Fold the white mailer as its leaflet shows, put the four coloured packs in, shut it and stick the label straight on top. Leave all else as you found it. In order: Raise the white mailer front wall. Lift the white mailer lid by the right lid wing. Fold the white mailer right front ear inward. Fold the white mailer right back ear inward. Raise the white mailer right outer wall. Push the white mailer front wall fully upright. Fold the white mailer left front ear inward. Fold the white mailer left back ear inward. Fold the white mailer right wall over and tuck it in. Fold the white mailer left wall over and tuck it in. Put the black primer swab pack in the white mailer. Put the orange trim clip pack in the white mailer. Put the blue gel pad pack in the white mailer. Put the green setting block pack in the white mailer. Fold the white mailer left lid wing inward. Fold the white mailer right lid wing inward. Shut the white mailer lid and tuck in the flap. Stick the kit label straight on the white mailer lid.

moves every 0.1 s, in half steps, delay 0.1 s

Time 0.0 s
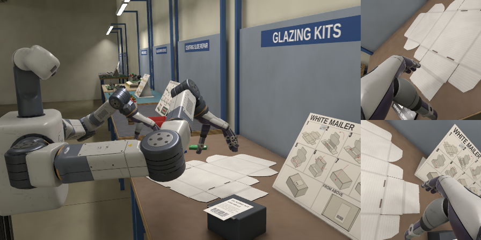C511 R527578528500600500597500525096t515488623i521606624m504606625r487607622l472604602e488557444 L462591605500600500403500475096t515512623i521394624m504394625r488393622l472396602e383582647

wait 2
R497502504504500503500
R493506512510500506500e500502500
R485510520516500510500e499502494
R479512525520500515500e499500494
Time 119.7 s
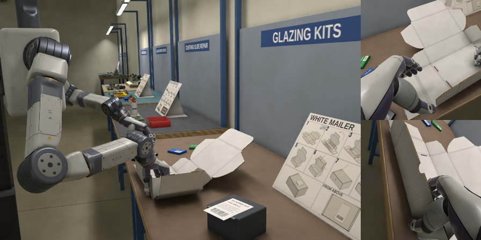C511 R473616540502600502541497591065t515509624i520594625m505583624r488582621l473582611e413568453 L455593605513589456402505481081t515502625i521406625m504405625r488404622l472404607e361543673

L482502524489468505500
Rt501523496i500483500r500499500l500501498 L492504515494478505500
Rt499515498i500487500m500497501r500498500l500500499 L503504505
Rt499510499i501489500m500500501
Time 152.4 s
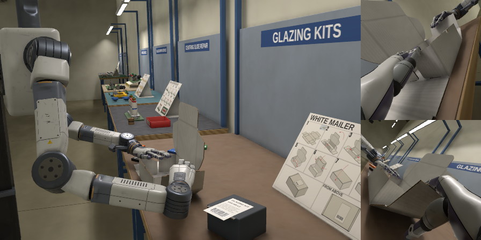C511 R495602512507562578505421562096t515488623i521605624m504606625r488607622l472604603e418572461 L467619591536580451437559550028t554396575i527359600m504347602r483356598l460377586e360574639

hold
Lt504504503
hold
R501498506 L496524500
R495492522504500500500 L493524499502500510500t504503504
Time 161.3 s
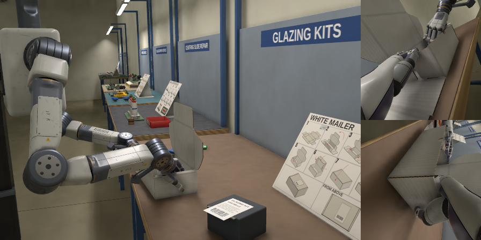C511 R497613533556581519470498595012t515539622i521565624m504565624r487565622l472566609e414569455 L465619590534581451435557550027t548394574i527359600m504347602r482355597l460377586e358574640

Rt503520491i499488497m500493498r501494498 Lr497508509
Rt503523489i499486496m501492498
Rt504527486i500485495m501492497
Lr497509509
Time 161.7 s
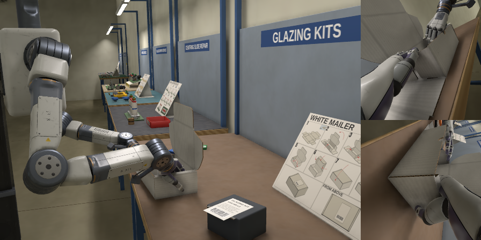C511 R497613532556581519470498595008t514540622i520562624m504563624r488563621l472564609e414569455 L465619590534580451435557550027t548394575i527359600m504347602r482354596l460377586e358574640

Rt505529485i500485494m500491497l500497500 Lt503502503r497508509
Lr497508509
Lr497509509
Rr500495499l501497499 Lt504503502r498512512
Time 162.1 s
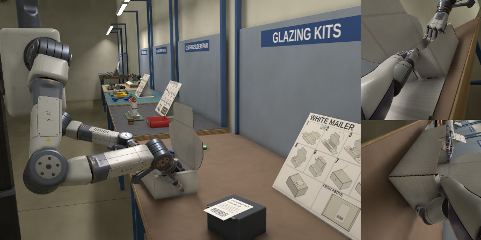C511 R497613532556581519470498595006t515541622i522561624m504562624r488562621l472562610e414569455 L465619590534580451435557550026t548394575i527358600m504347602r482353595l460377586e358574640

Rt502516493i499492497m500495498r500498499l500499500
Rt500502500i500499500m500499500r500500499l500501500 Lt506504502r497510509
Rt500498500i500502500m500502500r500502500l500503500 Lt507504502
Rt500497500i500504500m500504500r500504500l500505500
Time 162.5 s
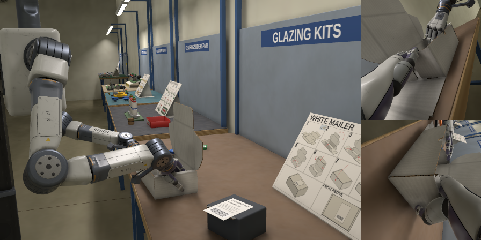C511 R497613532556581519470499595007t514540622i522562624m504562625r488563621l472562610e414569455 L465619590534580451435558550027t548394574i527358600m504347602r483355597l460377586e358574640

Rt500497499i500504500m500504500r500505500l500505500 Lt506503502r497510509
Rm500503500r500503500 Lt506503502r497510510
Rm500502500l500502500 Lt504503503
Lt504503503
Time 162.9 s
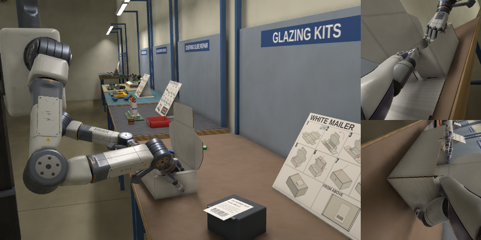C511 R496613533556581519470498595017t514535622i522567625m504567625r488567621l472567609e414569455 L465619590534580451435557550027t550395574i527358599m504347602r483357598l460377586e358574640

R503506501 Lt503502503
R503516501m500498499 Lt503503503r497509509
Lt501502503
R504500498i500499499m500499500
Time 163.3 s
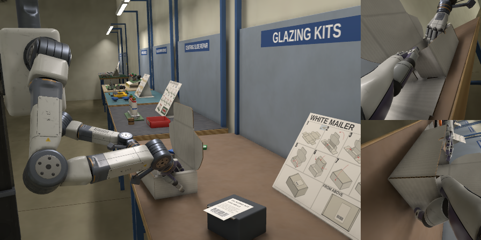C511 R496614533556581519470498595018t514535622i522568625m504568625r488567621l472568609e413569455 L465619590534580451435558550027t550394574i527358599m504347602r482356598l460377586e358574640

R504494498t501493502i499502500m500502501r500497501l500497500 Lt501502504
Rt502505499i499496499m500499500l500498500
Rt503520493i499488497m500494498
Rt504533485i499481495m500490497r500494498 Lt503503503r498509510
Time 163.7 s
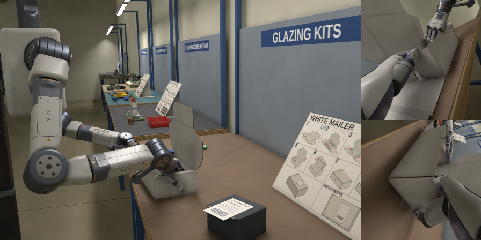C511 R496613533556581519470498595022t515532623i521569624m504568625r488566622l472566609e414569455 L465619590534580451435558550027t548394574i527358599m504347602r482356597l460377586e358574640

Rt504527487
Rt504526487i499485495m501492497r500494498l500498500 Lr498509510
Ri500485495m501492497l500497500 Lr498509510
Rt504526487i500485495l500497500 Lr498510510
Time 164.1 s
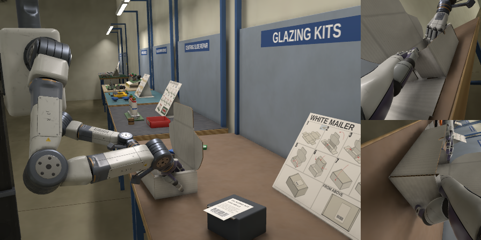C511 R497613532556581519470499595006t515541621i520562624m504563624r487563621l472566609e414569455 L465619590534580451435558550027t548394574i527358599m504347602r482354596l460377586e358574640

Rm500492498l500497500 Lr498511511
Rt504527486i499485495r501495499 Lt502502503i500498497
Lr497509509
Ri499485494 Lr497510510
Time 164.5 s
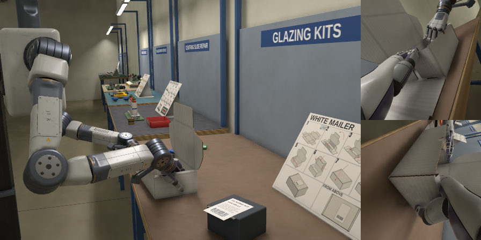C511 R497613532556581519470499595005t515541621i521561624m504562624r487562621l472562610e414569455 L465619590534580451435558550027t548394575i527358599m504347602r483355597l460377586e358574640

Rr500495498 Lt502502502
Lt503502502
hold
Rt502516493i499492497m500496498r500497499
Rt500502500i500499500m500499500r501500500
Rt500498500i500502500m500502500r500502500l500502500 Lr498510510
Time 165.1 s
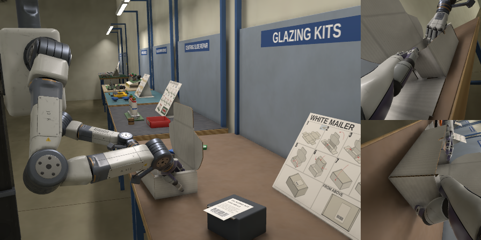C511 R497613532556581519470499595006t515540622i521561624m504562624r487562621l472562610e414569455 L465619590534580451436558550026t549394574i526359600m504347602r482355597l460377586e358574640

Rt500497500i500504500m500504500r500504500l500505500 Lt503503502
Rt500493500i500505500m500506500r500506500l500509500 Lt504503502
Rt500490501i500506500m500506500
Rt499490501i500506500
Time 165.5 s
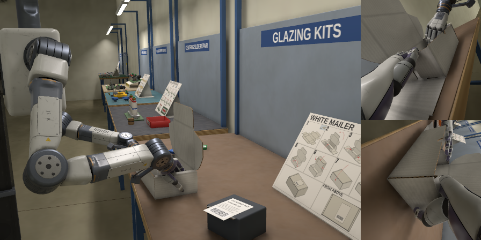C511 R496613533556581519470498595018t515534622i521567625m504567625r488567622l472569610e414569455 L465619590534580451435558550027t548394574i526359600m504347602r482355597l460377586e358574640

Rt500494501m500500501 Lt502502503
R503506501t500497501i499503500m500499500 Lt503502502
R503516501i499501501m500498500 Lt502501503
Ri500498501
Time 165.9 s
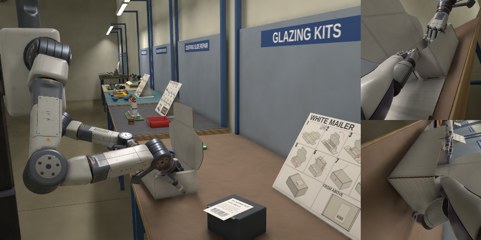C511 R496614533556581519470498595030t515526624i521572625m504569625r488568622l472571610e414569455 L465619590534580451435558550027t548394574i526359600m504347602r482355597l460377586e358574640

R502500499i500495501m500498500
R504494498t500504501i500494500m500499500r500495500l500495500 Lt500502502
R504496498500500500500m500500499 Lt500502503
Rt500504500i500499499r500495500l500495500 Lt501503502
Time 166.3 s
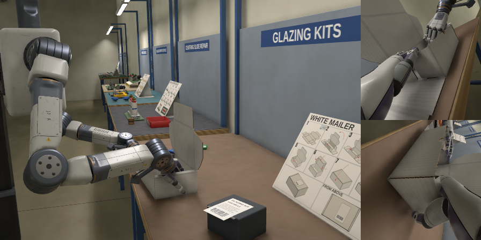C511 R496613533556581519470498595027t515527625i521569626m504569626r488566622l472569610e414569455 L465619590534580451436558550026t548394574i526359600m504347602r482355597l460377586e358574640

R503500501t500505500m500501500r500500499l500494500 Lt506504502
Rt500506500r500500499l500494500 Lt507504502
Rt500505500l500494500
Rt500505500l500496500
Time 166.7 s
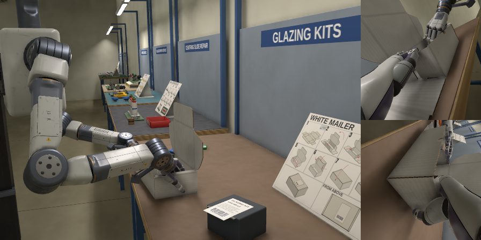C511 R496613533556581519470498595022t515533625i521569625m504570625r488566621l472562610e414569455 L465619590534580451435558550027t549395574i526359600m504347602r483355597l460377586e358574640

Rt500505500r499500500l500499499
Rt500505500 Lt504502503
Rt501512496i500494499m500497499r500499500l501505499 Lt504503503r497510510
Rt503525488i500486496m500493498r501497499 Lt501502503
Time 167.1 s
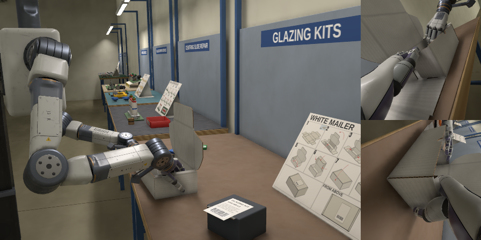C511 R496613533556581519470498595018t515537625i521569625m504570625r487566621l472562609e414569455 L465619590534580451435558550027t550394574i526359600m504347602r483355597l460377586e358574640

Rt505536479i499479493m500490496r501495499l500503500
Rt505532481i499482494r501494498 Lt501502503
Rt505531483m500493498l500499500
Rr500494498l500498500
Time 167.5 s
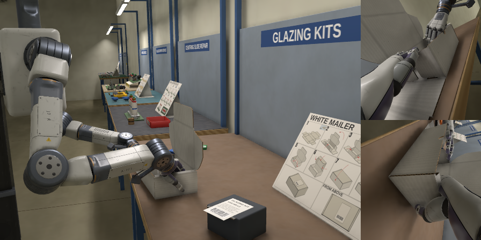C511 R497614532556581518471499596006t515543622i520563624m504564623r488564621l472566609e414569455 L465619590534580451435558550027t549394574i526359600m504347602r483355597l460377586e358574640

Rr500495499
Rl500498500
hold
Rr500495498
Rl500501500
hold
R498502505t505527486i500489496m501496498r501496499
R499508507t504524488i500491497m501497499l500499500
R499512507t504522490i500492498
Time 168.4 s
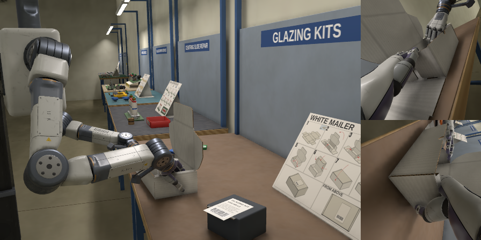C511 R497614532556581518470499596006t515542623i521562624m504563624r487563621l473564609e414569455 L465619590534580451435558550027t549394574i526359600m504347602r482355597l460377586e358574640

R498516505t504520491i500493498m500498499
R498522505t504519491
R498528505t504519492i500494498r500497499l500501500
R500534504t503519492i499493498m500499500r500499500
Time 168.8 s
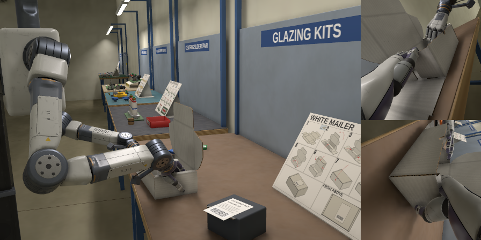C511 R497614532556581518471499596006t515541623i521562624m504563623r488563621l473563609e414569455 L465619590534580451435558550027t548394574i526359600m504347602r482355597l460377586e358574640

R500538504i499494498
R500540504
R500540504i500496498l500499500 Lr499510509
Rt505518492
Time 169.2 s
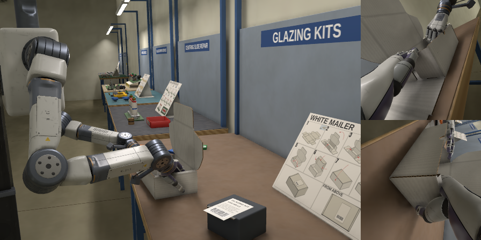C511 R497614532556581517472499596005t513541623i520560624m504562624r488563621l473564609e414569455 L465619590534581451435557550026t547394574i526358600m504347602r481355597l460377586e358574640

Lr500509509
Ri500496499 Lr500510510
Rl500501500
Lr500510510
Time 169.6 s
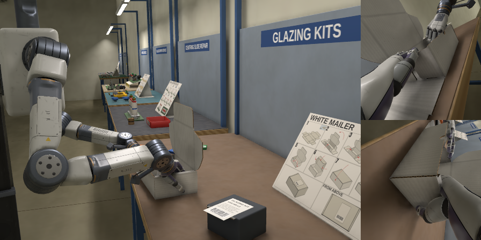C511 R497615532555582517472499596005t512541622i520560623m504562624r488563621l473563609e415569455 L465619590534581451435557550026t548394574i526358600m504347602r481356598l460377586e358574640

R501538506t505514495i500498500m500501500
R501542506t505511496i501500500m500502500 Lr501510510
R502544504t504509497i500501500
R502542504t504508498m500502501e485510511
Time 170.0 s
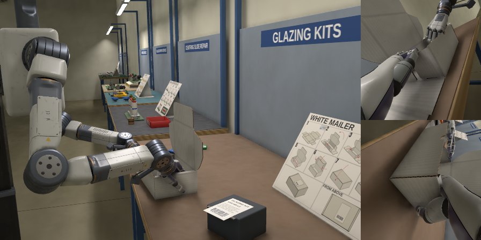C511 R497615532555582517472499596007t512540623i520560624m504563624r488562621l473564609e415569456 L465619590534581451435557550027t547394574i526358599m504347602r482356598l460377586e359574640

Rt504507498i500502501
Lr500509510
Rt504507498m500501500
Ri500501500r500501500 Lr500509509
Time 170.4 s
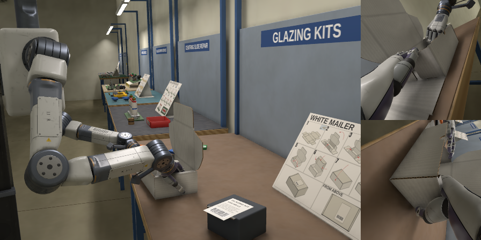C511 R496615533554583517472499596011t512539623i521563624m504565625r488562621l473565609e415570456 L465619591534581451435557550027t548394574i526358599m504347602r482356598l460377586e358574640

Rt504506499 Lt503502502r500509509
R503536501 Lr500509509
R503528501 Lr500509509
R502518499t503493501i500498501m500496501r500499501
R502510499t504492501
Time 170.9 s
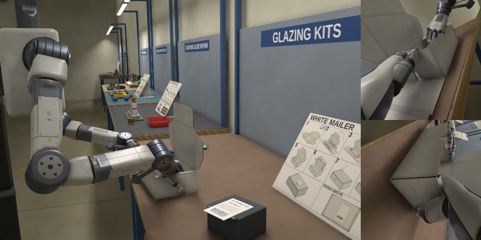C511 R496615533553583517472499596012t512538624i521564624m504566624r488563621l473565609e415570456 L465619591534580451435558550027t548394574i526358599m504347602r483355597l460377586e358574640

R502506499t504488500i500501500m500499500r500502500l500502500 Lr499509509
R505506496t501494500i500502500m500501500 Lr498509509
R506506493t499495500i500505500m500505500r500505500l500505500
R505508491t499498500 Lr497509509
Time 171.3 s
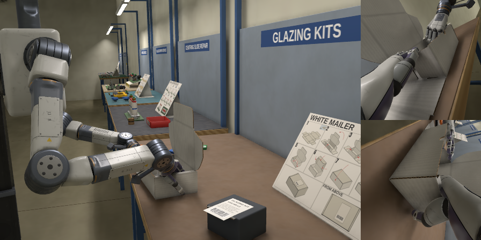C511 R497615533554582518471498596021t516528624i521564625m504564625r488564621l473566609e414570456 L465619590534580451435558550027t549394574i527358599m504347602r484355598l460377586e358574640

R505512491t499499500i500503500
R506516493
R504522494m499500500
R504526494 Lr497508509
